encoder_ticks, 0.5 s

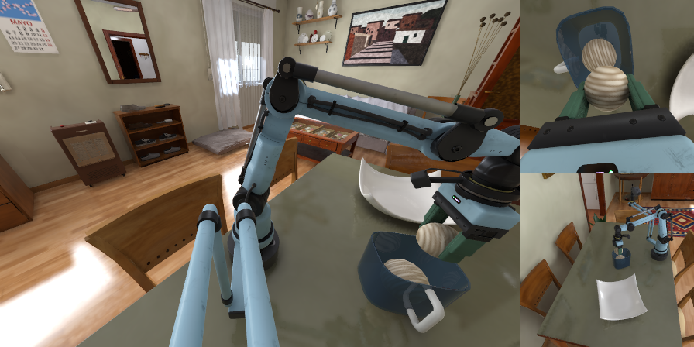R joints 19 16 102 1 91 -3, 391 -129 927, 0 3 -100, 27 96 2, 64. Camera 4 -350 1235, 4 86 -52, 100 -5 0
2263,2233,3214,2063,3080,2011,64

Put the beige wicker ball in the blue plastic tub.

2269,2231,3236,2051,3074,1991,54
